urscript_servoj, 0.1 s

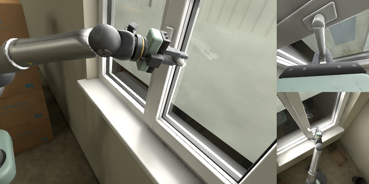R joints 31 27 -16 47 46 34 -109, 655 -427 1435, 91 -39 -17, 3 -35 94, 17. Torso joints 459. Camera 271 -695 1591, 56 63 -54, 79 -59 13
servoj([0.5458, 0.4701, -0.2864, 0.8139, 0.8033, 0.5943, -1.9045])
rq_move(216)
set_torso([0.459])

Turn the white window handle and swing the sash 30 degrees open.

servoj([0.5728, 0.4763, -0.2413, 0.7771, 0.8160, 0.5184, -2.0601])
rq_move(254)
set_torso([0.460])
